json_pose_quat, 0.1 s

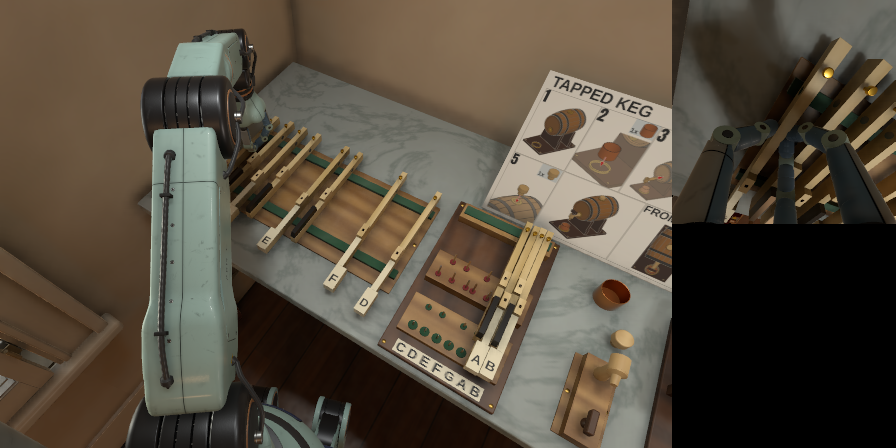R 610 170 21, 0 0 -100, -38 -92 0, 6, tips 0 -16 145, 5 7 143, -6 7 142. Base. Camera -52 -169 743, 54 12 -84, 17 -98 -2
{"arm": {"position": [0.610, 0.170, 0.021], "rotation": [0.000, -0.981, 0.196, 0.001], "gripper": 0.006, "thumb": [0.000, -0.016, 0.145], "index": [0.005, 0.007, 0.143], "middle": [-0.006, 0.007, 0.142]}, "base": [0.000, 0.000, 0.000]}

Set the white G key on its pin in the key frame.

{"arm": {"position": [0.610, 0.170, 0.022], "gripper": 0.011, "thumb": [0.000, 0.009, 0.130], "index": [-0.015, -0.009, 0.126], "middle": [0.015, -0.008, 0.125]}}
